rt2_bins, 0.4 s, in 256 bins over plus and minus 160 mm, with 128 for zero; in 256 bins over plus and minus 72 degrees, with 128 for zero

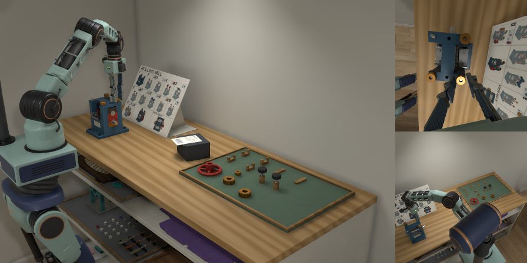R 533 362 188, 0 0 -100, 93 36 0, 33. Base. Camera -519 -1542 830, 59 72 -36, 77 -63 -1

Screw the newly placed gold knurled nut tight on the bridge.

0 127 128 128 128 128 213 195 128 128 128
